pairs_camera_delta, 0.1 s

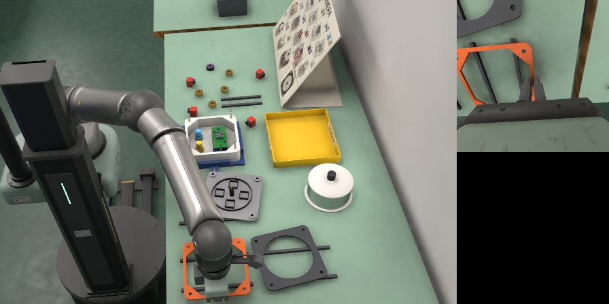R -25 322 1170, 3 67 74, 9 74 -67, 6. Base. Camera 1912, -3 -68 -74

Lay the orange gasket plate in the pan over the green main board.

position x=-1 y=-37 z=-12 grip=-6
